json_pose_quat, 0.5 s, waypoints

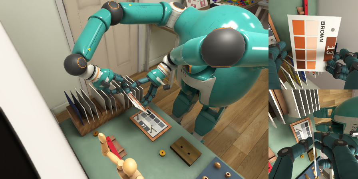R 450 -140 990, -65 11 -75, -74 13 66, 0, tips 0 -7 145, 12 6 146, -12 7 146. L 408 -84 960, 79 -13 -60, 59 -10 80, 120, tips 0 69 145, 12 -68 147, -12 -68 147. Base. Camera 728 307 1472, -45 -58 -68, -78 62 -1
{"right": {"position": [0.450, -0.140, 0.990], "rotation": [0.227, 0.603, -0.717, -0.267], "gripper": 0.000, "thumb": [0.000, -0.007, 0.145], "index": [0.012, 0.006, 0.146], "middle": [-0.012, 0.007, 0.146]}, "left": {"position": [0.408, -0.084, 0.960], "rotation": [0.341, 0.685, 0.577, 0.288], "gripper": 0.120, "thumb": [0.000, 0.069, 0.145], "index": [0.012, -0.068, 0.147], "middle": [-0.012, -0.068, 0.147]}, "base": [0.000, 0.000, 0.000]}

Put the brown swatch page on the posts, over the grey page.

{"right": {"thumb": [0.000, 0.017, 0.129], "index": [0.012, -0.014, 0.135], "middle": [-0.012, -0.012, 0.135]}, "left": {"position": [0.419, -0.086, 0.950], "rotation": [0.339, 0.680, 0.582, 0.290], "gripper": 0.106, "thumb": [0.000, 0.063, 0.145], "index": [0.012, -0.059, 0.147], "middle": [-0.012, -0.059, 0.147]}}
